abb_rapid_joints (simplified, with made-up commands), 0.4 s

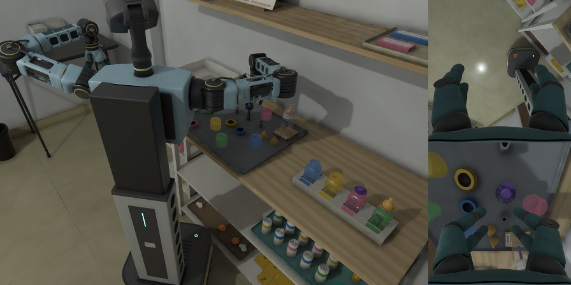R joints 92 67 -98 94 91 -84 67, 482 -368 133, -2 0 -100, 76 -65 -1, 42, tips 18 -29 131, 19 29 131, -19 29 131, -19 -29 131. L joints 21 107 -3 129 -66 95 -54, 330 341 289, 0 0 -100, 0 -100 0, 112, tips 19 66 131, 19 -66 131, -19 -66 131, -19 66 131. Torso joints 723. Base. Camera -808 -388 893, 77 13 -62, 17 -99 0
T_ROB_R: MoveAbsJ [91.7,67.3,-98.5,94.0,90.6,-83.9,67.3], v10, fine, tool0;
T_ROB_R: g_MoveTo 41.7;
T_ROB_R: Set_thumb [18.3,-28.7,130.9];
T_ROB_R: Set_index [18.6,29.2,130.7];
T_ROB_R: Set_middle [-18.6,29.2,130.9];
T_ROB_R: Set_ring [-18.6,-28.9,130.6];
T_ROB_L: MoveAbsJ [21.3,107.0,-2.8,128.8,-65.6,94.5,-53.9], v10, fine, tool0;
T_ROB_L: g_MoveTo 111.7;
T_ROB_L: Set_thumb [18.6,66.1,131.1];
T_ROB_L: Set_index [18.6,-66.1,131.0];
T_ROB_L: Set_middle [-18.6,-66.1,131.0];
T_ROB_L: Set_ring [-18.6,66.1,131.0];
Set_torso [722.8];
Set_base [0.0,0.0,0.0];

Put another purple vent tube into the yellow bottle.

T_ROB_R: MoveAbsJ [91.1,59.4,-100.1,86.2,91.2,-81.1,67.5], v150, fine, tool0;
T_ROB_R: g_MoveTo 41.9;
T_ROB_R: Set_thumb [18.6,-29.5,130.6];
T_ROB_R: Set_index [18.6,29.4,130.7];
T_ROB_R: Set_middle [-18.6,29.2,130.6];
T_ROB_R: Set_ring [-18.6,-28.6,130.6];
T_ROB_L: MoveAbsJ [21.5,107.0,-2.8,128.8,-65.4,94.7,-53.9], v10, fine, tool0;
Set_torso [721.7];
Set_base [-0.2,-0.1,0.0];
